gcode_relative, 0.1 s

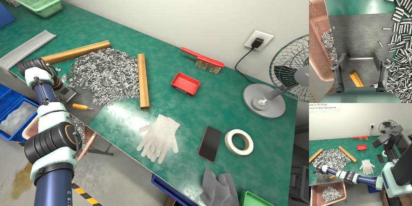R 291 597 18, 0 14 -99, 100 0 0, 70. Base. Camera 253 32 590, 38 23 -90, 51 -86 0

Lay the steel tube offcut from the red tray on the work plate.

G91 G1 X0.2 Y0.1 Z-0.7 A0.0 B0.0 C0.0 S59.5
